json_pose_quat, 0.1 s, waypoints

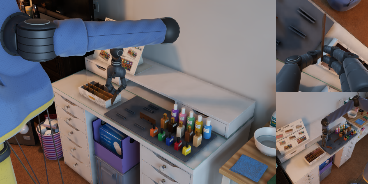R 713 -69 118, -3 5 -100, -37 93 6, 0, tips 0 -10 176, 15 10 177, -15 10 178. Base. Camera -639 -1132 1136, 71 48 -51, 55 -83 -1
{"arm": {"position": [0.713, -0.069, 0.118], "rotation": [0.008, 0.187, -0.982, -0.028], "gripper": 0.000, "thumb": [0.000, -0.010, 0.176], "index": [0.015, 0.010, 0.177], "middle": [-0.015, 0.010, 0.178]}, "base": [0.000, 0.000, 0.000]}

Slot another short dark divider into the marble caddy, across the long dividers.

{"arm": {"position": [0.743, -0.009, 0.117], "rotation": [0.002, 0.069, -0.997, -0.032], "thumb": [0.000, 0.011, 0.164], "index": [0.015, -0.007, 0.170], "middle": [-0.015, -0.007, 0.170]}}
